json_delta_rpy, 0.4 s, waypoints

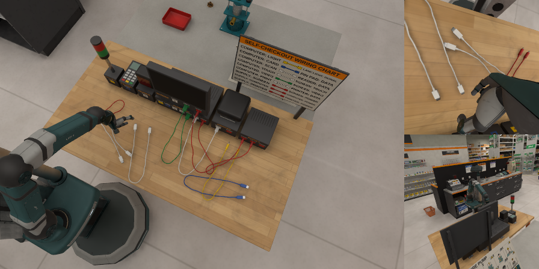R 88 555 944, 39 70 -60, -53 -36 -77, 34, tips 18 14 119, 14 84 123, 6 43 74. Base. Camera 633 268 2088, -15 31 -94, 90 44 0

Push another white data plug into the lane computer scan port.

{"arm": {"position": {"x": -0.3, "y": 0.1, "z": 0.1}, "rotation": {"roll": 0.0, "pitch": 0.1, "yaw": 0.1}, "grip": 0.74, "thumb": {"thumb_x": -2.0, "thumb_y": -25.6, "thumb_z": 4.0}, "index": {"index_x": 0.8, "index_y": 21.2, "index_z": 1.3}, "middle": {"middle_x": 0.0, "middle_y": 0.0, "middle_z": 0.1}}, "base": {"forward": -0.2, "left": 0.0, "turn_left": 0.0}}
